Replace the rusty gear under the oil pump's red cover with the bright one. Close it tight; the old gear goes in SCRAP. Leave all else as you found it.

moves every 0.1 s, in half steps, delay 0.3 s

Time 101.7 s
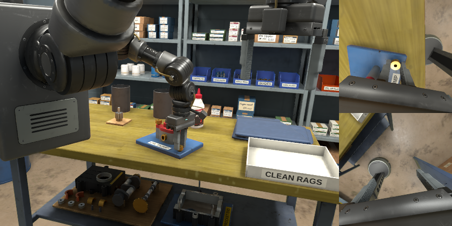C516 R545522378500600500571500429110e509445325 L510606499500600500435499424025e454510504

hold
L500502500500500500511
hold
hold
hold
L499492501
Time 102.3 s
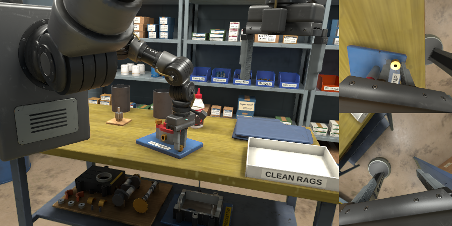C516 R545522378500600500571500429110e509445325 L510606499500600500434500425036e454510504

L499478501
L499464501500514500500
L497458503500540500500
L496454504500570500500e493458507
L494452508500596500500e491458508
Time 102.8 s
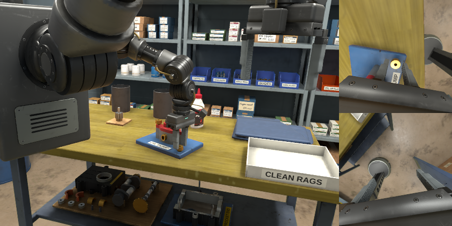C516 R545522378500600500571500429110e509445325 L510603499500600500434500425036e454509505

L492454512500610500500e490460509
L488458516500614500500e487460512
L486460521500616500500e482460516
L485460525500618500500e482462516
L482464527500616500500e481462518
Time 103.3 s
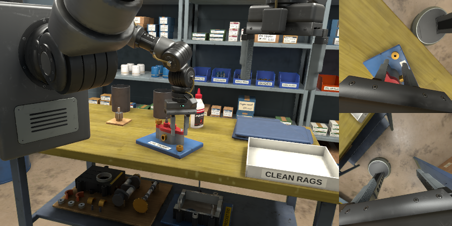C516 R545522378500600500571500429110e509445325 L509592501500600500401500488036e452499506

L479468530500614500500e479464519
L480470532500618500500e478468520
L477474534500616500500e478472520
L476478536500618500500e476474522
L476482539500616500500e476476522
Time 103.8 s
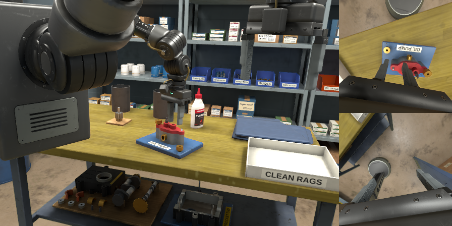C516 R545522378500600500571500429110e509445325 L505583507500600500437500578036e447489511

L474484537499616501500e476482522
L474486540500616500500e475486526
L474492540500616500500e475494529
L474496540500616500500e475496529
L474500540500618500500e476504530
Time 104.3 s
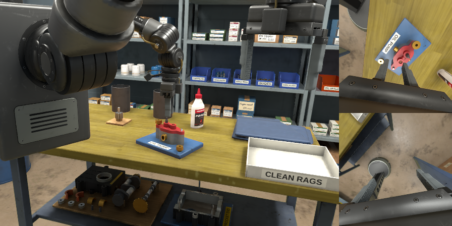C516 R545522378500600500571500429110e509445325 L499578516500600500533500594036e441483516

L474504540500616500500e481500523
L474510540500614500500e484492515
L476516536500608500500e485486508
L480522526500588500500e491494505
L488528516500556500500
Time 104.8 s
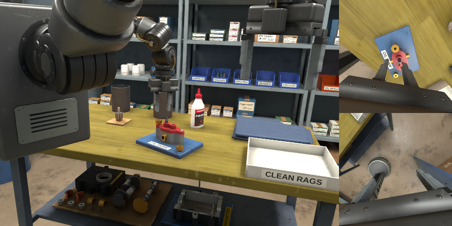C516 R545522378500600500571500429110e509445325 L492578527500600500598500522036e435482523

L494524508500526500500
L498512504
L500502500500502500500
hold
hold
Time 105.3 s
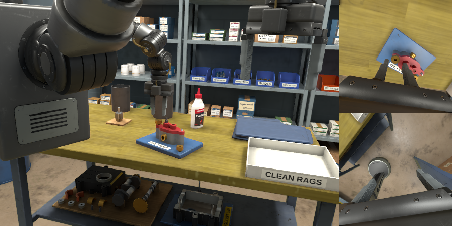C516 R545522378500600500571500429110e509445325 L489583532500600500595500468036e433481525

hold
hold
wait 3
L500510503500504500494
L500520503500508500500
L500530503
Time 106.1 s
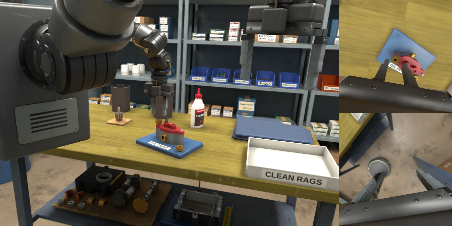C516 R545522378500600500571500429110e509445325 L489583532500600500595500468036e433482525

L499534501
L499530501500504500500
L500520500500508500500
hold
hold
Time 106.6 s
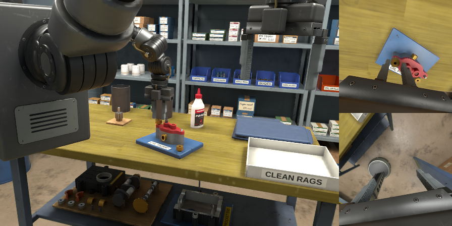C516 R545522378500600500571500429110e509445325 L489589532500600500593500465030e434485525

hold
hold
L499500501500502500470
hold
hold
L500500500
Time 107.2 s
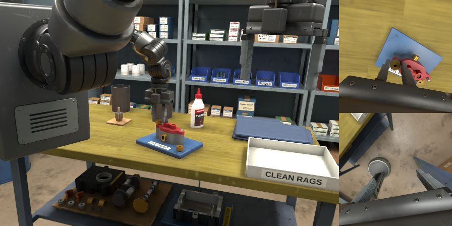C516 R545522378500600500571500429110e509445325 L489591532500600500592500461030e435487525

L500500500500494500500
L500500500500470500500
L500500500500440500500
L500500500500412500500
L500500500500394500500e489536524
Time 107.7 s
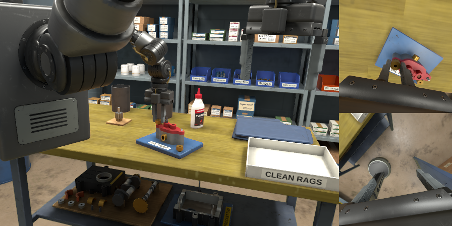C516 R545522378500600500571500429110e509445325 L489591532500600500595500468026e435487526

L500500500500384500500
L501500499500382500500
L501500499500382500500
L501500499500382500500
L503500500500382500500
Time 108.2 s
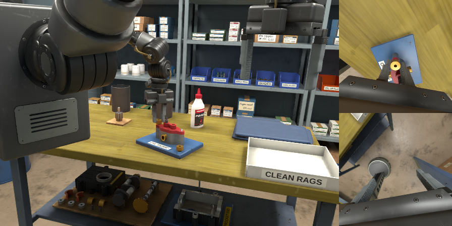C516 R545522378500600500571500429110e509445325 L489591532500600500589500545026e433493530

L503500500500382500500
L503500500500384500500
L501500501500384500500e500514503
L501500501500382500500e501498499
L501500501500382500500e503498497
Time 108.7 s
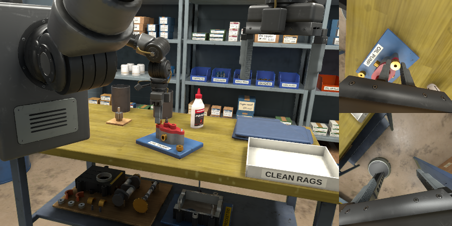C516 R545522378500600500571500429110e509445325 L489591532500600500498500600026e431501533

L501500501500382500500e503500497
L501500501500380500500e503498497
L501502501500382500500
L501502501500382500500e501500499
L501502501500382500500e504496496
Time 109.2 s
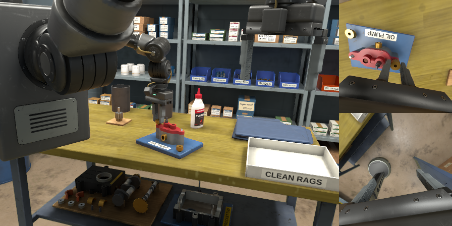C516 R545522378500600500571500429110e509445325 L489591532500600500413500550026e431501533

L501502501500382500500e503498497
L501502501500382500500e501498499
L500502503500382500500e500500500
L500502503500382500500e500500500
L500502503500382500500e500500500
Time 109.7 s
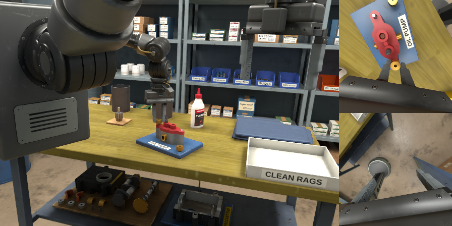C516 R545522377500600500571500429110e509445325 L489591532500600500412500453026e431501533

L500502503500382500500e500502500
L499502501500382500500e500500500
L499502501500382500500e499502501
L500502500500384500500e500500500
L500502500500380500500
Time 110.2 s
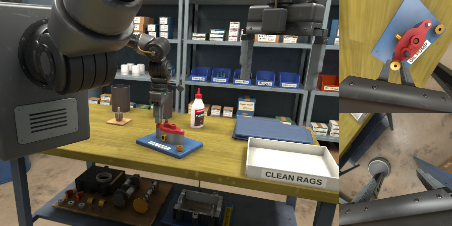C516 R545522377500600500571500429110e509445325 L489591532500600500486500401026e431501533

L500502500500384500500
L500502500500400500500
L500502500500418500500e498518504
L500502500500452500500
L500502500500480500500
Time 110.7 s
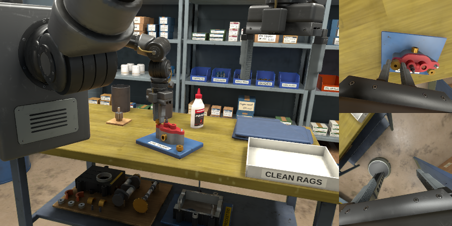C516 R545522378500600500571500429110e509445325 L489591532500600500581500441026e431505534

hold
hold
L500502500500500500510
L500502500500500500504
hold
hold
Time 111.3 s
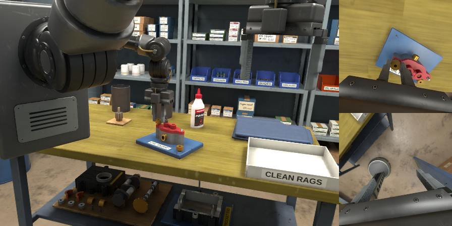C516 R545522378500600500571500429110e510445325 L489591532500600500592500460026e431506534

L500500500500502500500
hold
L500498500500504500500
L500490500500516500500e500480497
L500482500500536500500e500462494
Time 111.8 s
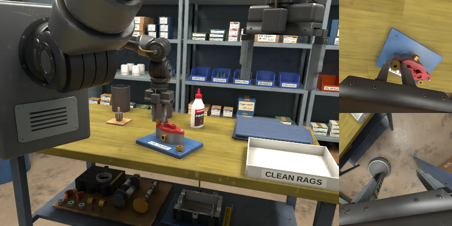C516 R545522378500600500571500429110e510445325 L489591532500600500592500460030e431506534

L499482499500572500500e502460493
L499488499500602500500e502466493
L499496499500620500500e503472492
L500500500500622500500
L500500500500624500500
